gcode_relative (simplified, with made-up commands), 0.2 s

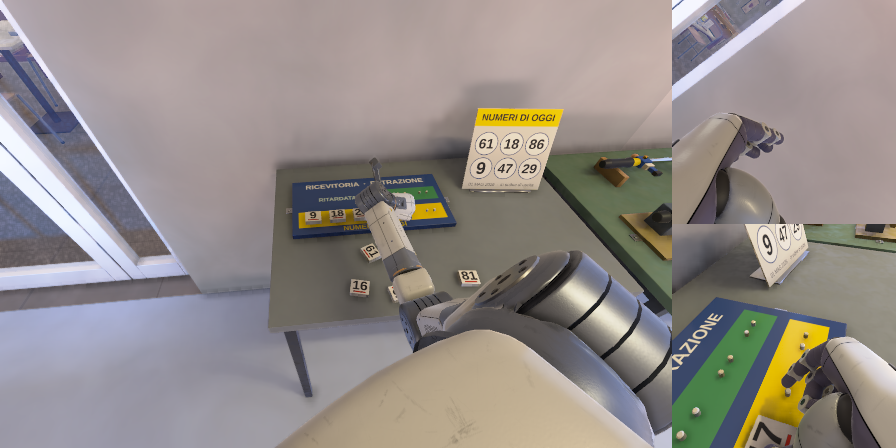R 505 -616 53, 46 -31 -83, -56 -83 -1, 35, tips 9 13 124, 15 83 126, 6 44 74, -10 40 66, -21 39 60. L 528 47 594, 21 -97 11, -98 -21 -4, 96, tips 15 12 123, 21 -106 124, 4 -106 125, -13 -107 122, -28 -104 102. Base. Head -40 48. Camera 110 -51 711, 52 -43 -74, -64 -77 0

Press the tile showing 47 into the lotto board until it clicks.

T1 G91 G1 X8.5 Y12.6 Z-4.1 A0.0 B0.0 C0.0 S34.9
